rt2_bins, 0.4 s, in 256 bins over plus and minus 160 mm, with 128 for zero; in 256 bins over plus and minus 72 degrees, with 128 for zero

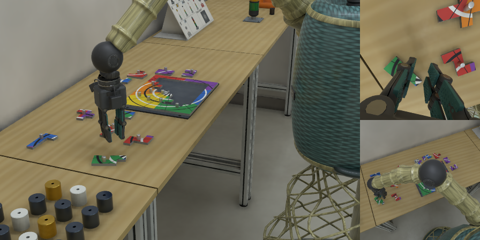R 740 130 70, 0 -1 -100, -86 -51 0, 27. Base. Camera 485 1478 747, 4 -90 -43, -100 -4 -1

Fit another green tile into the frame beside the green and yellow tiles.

0 147 164 121 128 128 128 193 128 128 128
